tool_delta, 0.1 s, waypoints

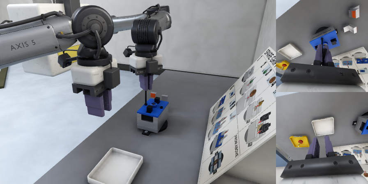R -89 205 386, 0 100 0, 39 0 92, 19. L 23 242 609, 0 100 0, 89 -1 46, 5. Base. Camera 390, -1 40 92, 100 2 0

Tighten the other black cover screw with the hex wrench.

R500500500500500501500 L501500500500500417495 B500500500
